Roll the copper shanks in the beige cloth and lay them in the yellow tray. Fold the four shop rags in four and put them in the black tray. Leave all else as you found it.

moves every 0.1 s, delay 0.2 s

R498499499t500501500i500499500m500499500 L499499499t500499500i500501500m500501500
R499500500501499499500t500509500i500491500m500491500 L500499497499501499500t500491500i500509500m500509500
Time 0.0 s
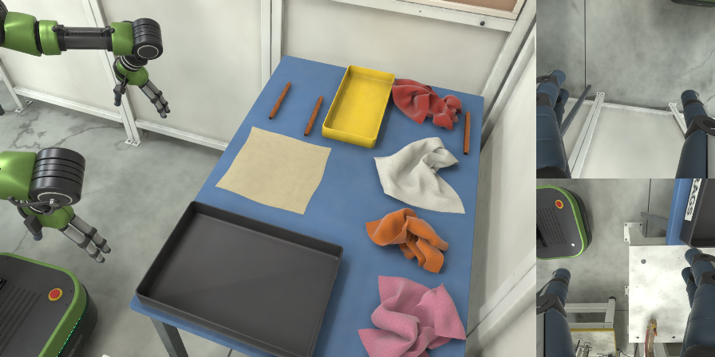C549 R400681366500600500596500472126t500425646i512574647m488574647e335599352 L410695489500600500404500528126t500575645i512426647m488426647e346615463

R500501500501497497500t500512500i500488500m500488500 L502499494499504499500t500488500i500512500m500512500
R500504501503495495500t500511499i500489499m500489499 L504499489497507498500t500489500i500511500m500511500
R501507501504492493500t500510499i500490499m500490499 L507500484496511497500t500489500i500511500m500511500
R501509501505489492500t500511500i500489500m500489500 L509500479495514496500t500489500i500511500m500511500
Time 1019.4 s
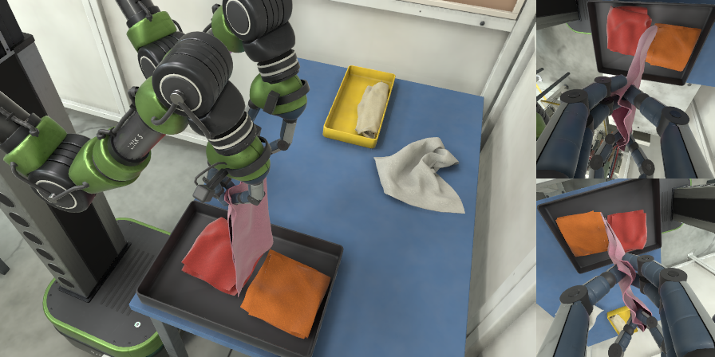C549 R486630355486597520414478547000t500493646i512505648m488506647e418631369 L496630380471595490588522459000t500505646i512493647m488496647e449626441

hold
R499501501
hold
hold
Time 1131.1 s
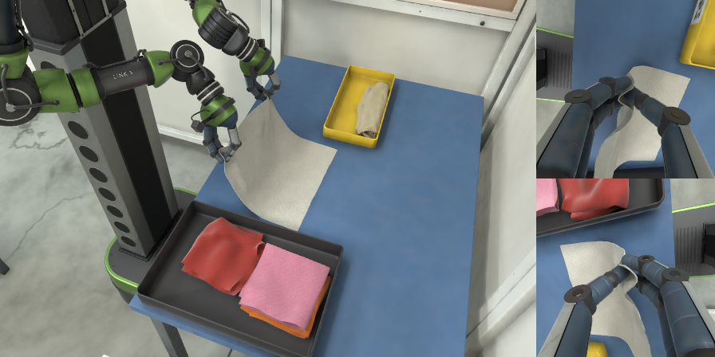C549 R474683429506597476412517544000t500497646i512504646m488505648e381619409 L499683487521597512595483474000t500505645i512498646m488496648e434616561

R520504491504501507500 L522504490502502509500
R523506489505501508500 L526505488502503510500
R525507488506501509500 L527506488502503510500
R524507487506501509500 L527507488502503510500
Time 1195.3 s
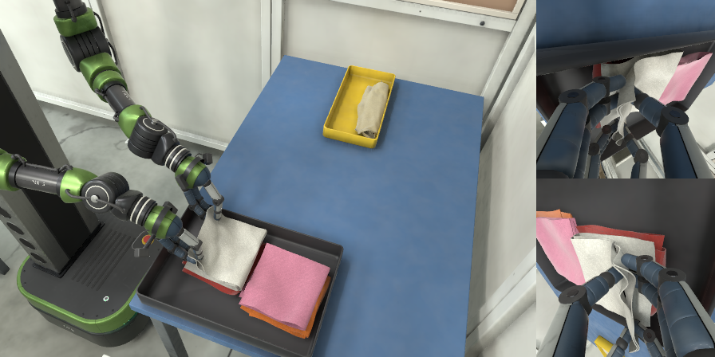C549 R459708376552584486424553536000t500492646i512504648m488504648e333654407 L468704400540583462579447468000t500505646i512492648m488493648e383653497

hold
L500499501
R499499500
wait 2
Rt500521488i500482490m500482490 L500500501t500478487i500518491m500517491
R499500500t500510494i500494495m500493495 L501500500t500491493i500508495m500507495
Rt500496498i500507498m500506498 Lt500506498i500497498m500496498
R499501500t500491500i500511499m500511499 L502500500t500511499i500493499m500492499
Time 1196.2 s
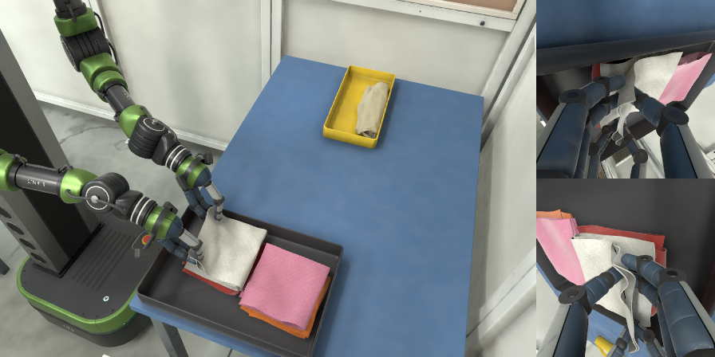C549 R459708376552584486424553536000t500492646i512504648m488504648e333654407 L469704400540583462579447468000t500505646i512492648m488493648e383653497

Rt500490501i500511500m500511500 Lt500512500i500492500m500492500
R500501501t500493501 L501500500t500508501i500494501
Rt500498500i500503500m500503500 L501500500t500503501i500498501m500498501
L501500500
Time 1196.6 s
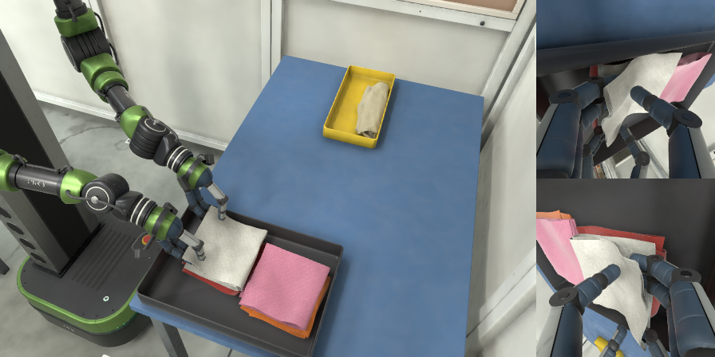C549 R459708375552584486424553536013t500484645i512514646m488514646e333654407 L469704400540583462579447468013t500516645i512486646m488486646e383652496

R499500501m500499500 L501500500t500499500
hold
hold
hold
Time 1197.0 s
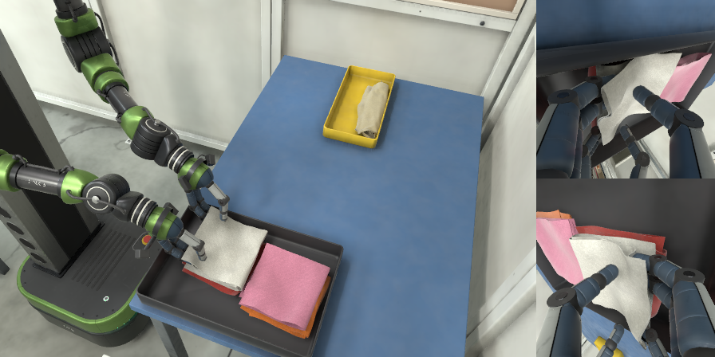C549 R459708375552584486424553536015t500483645i512516646m488516646e334654407 L470705400540583462579447468015t500517645i512484647m488484647e383652496

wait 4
R500499500501501502500 L500499500501500502500
R500499500503501505500 L500499500502500505500
R501499500505501509500 L501500500504500508500
R501500500506501512500 L501500500505500512500
R501500500507501514500 L502500499506500514500
